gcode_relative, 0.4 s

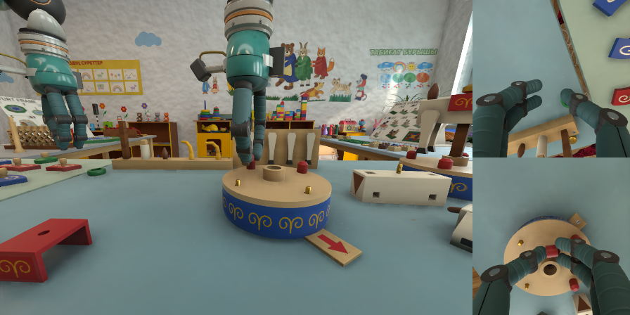R 427 20 84, 7 -1 -100, 99 -16 7, 10, tips 0 -14 145, 12 13 146, -12 13 146. L 470 382 93, 1 0 -100, 36 93 0, 23, tips 0 20 146, 12 -19 146, -12 -19 147. Base. Head 6 12. Camera 178 10 128, 97 11 -21, 11 -99 0

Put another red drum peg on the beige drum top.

T1 G91 G1 X-0.5 Y6.4 Z5.9 A0.0 B0.0 C2.8 S6.3
T2 G91 G1 X0.0 Y0.0 Z0.0 A0.0 B0.0 C0.0 S22.7
